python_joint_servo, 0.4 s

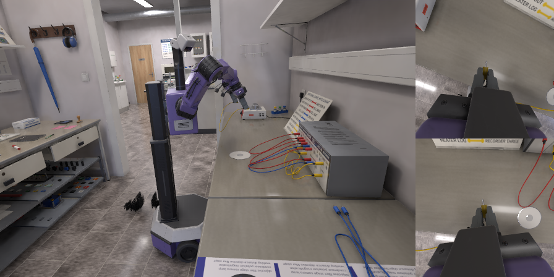R joints 155 42 55 128 -46 -82 96, 428 -128 224, 42 -1 -91, 0 -100 1, 11. L joints 146 46 64 128 -48 -90 101, 428 131 223, 42 0 -91, 0 -100 0, 11. Torso joints 626. Base. Camera 36 -1472 486, 11 94 -31, 99 -13 -6
right.servo_j([2.706, 0.727, 0.958, 2.228, -0.810, -1.425, 1.678])
right.gripper.move(0.011)
left.servo_j([2.541, 0.805, 1.116, 2.226, -0.844, -1.565, 1.765])
left.gripper.move(0.011)
torso.move(0.626)
base.move(0.000, 0.000, 0.000)

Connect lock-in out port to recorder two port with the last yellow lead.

right.servo_j([2.707, 0.733, 0.956, 2.230, -0.811, -1.426, 1.676])
right.gripper.move(0.000)
left.servo_j([2.541, 0.800, 1.116, 2.226, -0.843, -1.564, 1.768])
left.gripper.move(0.000)
base.move(0.000, 0.000, -0.148)
